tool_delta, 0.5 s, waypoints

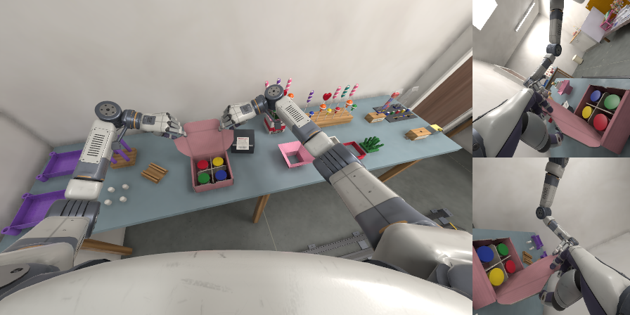R -41 460 480, -61 78 12, -69 -46 -57, 30, tips 15 16 124, 15 78 125, 6 43 75, -10 40 66, -22 39 60. L -227 459 438, 49 83 27, -87 46 20, 27, tips 15 -17 124, 15 -75 125, 7 -43 74, -10 -40 66, -21 -39 59. Base. Head 0 54. Camera 668, 0 81 59, 100 0 0

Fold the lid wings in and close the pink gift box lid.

R504507507514492552499t500500500i500500500m500500500r500500500l500500500 L504493508490486447503t500501500i500497500m500500501r499500500l500500500 B500500500 E501500
